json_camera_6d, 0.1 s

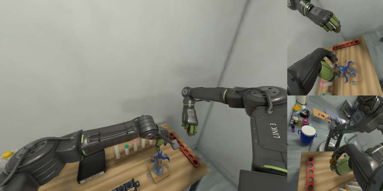R 267 205 554, 2 90 43, -19 43 -88, 22, tips 14 29 124, 24 65 125, 6 66 125, -10 43 56, -22 42 51. L 88 256 484, 0 90 43, -65 33 -69, 36, tips 15 -21 124, 24 -72 125, 6 -73 125, -10 -40 66, -21 -39 60. Base. Camera 670, 0 -90 -44
{"right": {"position": [0.267, 0.205, 0.554], "rotation": [0.982, 0.062, -0.177, -0.186, 0.428, -0.885], "gripper": 0.022, "thumb": [0.014, 0.029, 0.124], "index": [0.024, 0.065, 0.125], "middle": [0.006, 0.066, 0.125], "ring": [-0.010, 0.043, 0.056], "little": [-0.022, 0.042, 0.051]}, "left": {"position": [0.088, 0.256, 0.484], "rotation": [0.764, 0.277, -0.583, -0.645, 0.328, -0.690], "gripper": 0.036, "thumb": [0.015, -0.021, 0.124], "index": [0.024, -0.072, 0.125], "middle": [0.006, -0.073, 0.125], "ring": [-0.010, -0.040, 0.066], "little": [-0.021, -0.039, 0.060]}, "base": [0.000, 0.000, 0.000]}

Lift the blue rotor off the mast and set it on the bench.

{"right": {"position": [0.267, 0.205, 0.554], "rotation": [0.982, 0.061, -0.176, -0.185, 0.428, -0.885], "gripper": 0.007, "thumb": [0.016, 0.049, 0.118], "index": [0.022, 0.056, 0.122], "middle": [0.006, 0.055, 0.120], "ring": [-0.010, 0.042, 0.056], "little": [-0.021, 0.041, 0.051]}, "left": {"position": [0.087, 0.263, 0.489], "rotation": [0.764, 0.278, -0.583, -0.645, 0.328, -0.690], "gripper": 0.036, "thumb": [0.015, -0.022, 0.124], "index": [0.024, -0.073, 0.125], "middle": [0.007, -0.072, 0.125], "ring": [-0.010, -0.041, 0.066], "little": [-0.021, -0.039, 0.060]}, "base": [0.000, 0.000, 0.000]}
